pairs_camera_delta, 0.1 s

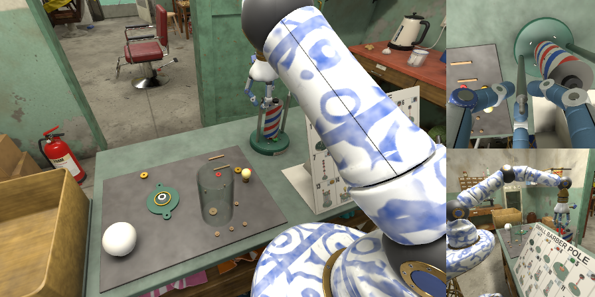R 128 -153 753, 2 75 66, 96 16 -21, 18, tips 0 -17 146, 15 9 146, -14 8 146. Base. Camera 589, -1 -75 -66

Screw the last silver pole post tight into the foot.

position x=+0 y=+1 z=+0 rotation rx=-0.5 ry=-22.3 rz=-19.4 grip=+2 thumb thumb_x=+0 thumb_y=-1 thumb_z=+1 index index_x=+0 index_y=+0 index_z=+0 middle middle_x=-1 middle_y=+0 middle_z=+1 | base forward=+0 left=+0 turn_left=+0.0
